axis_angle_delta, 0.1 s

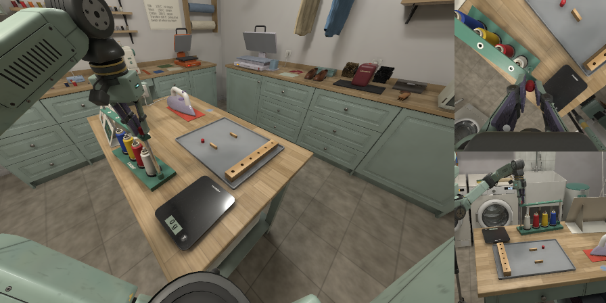R 687 42 1126, 10 -4 -99, -42 -91 0, 16. Base. Head -24 40. Camera 234 -34 1355, 70 -31 -64, -40 -91 0

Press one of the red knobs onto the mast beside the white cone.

position: 0.0 0.0 -0.3; gripper: 0.0
base: 0.0 0.0 0.0
head: 0.1 0.0
